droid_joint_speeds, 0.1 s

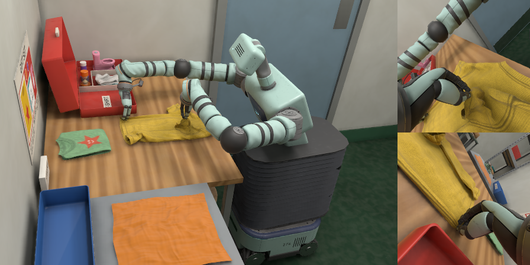R joints 113 45 -62 44 140 -90 -44, 764 -127 797, 19 0 -98, 1 100 0, 0, tips 13 36 103, 18 47 105, 3 47 104. L joints 117 54 -63 107 128 -76 12, 519 -20 839, 1 1 -100, -2 100 1, 0, tips 13 -38 103, 18 -48 105, 3 -44 103. Torso joints 31. Base. Camera 917 1317 1671, -27 -79 -55, -96 28 7

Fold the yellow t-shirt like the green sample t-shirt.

[0.00, 0.00, 0.00, 0.00, 0.00, 0.00, 0.00, 1.00, 0.000, 0.000, 0.000, 0.000, 0.000, 0.000, 0.000, 0.000, 0.000, 0.09, -0.24, -0.09, -0.17, 0.11, -0.19, -0.10, 1.00, 0.000, 0.000, 0.000, 0.000, 0.000, 0.000, 0.000, 0.000, 0.000, 0.000, 0.000, 0.000, 0.00]
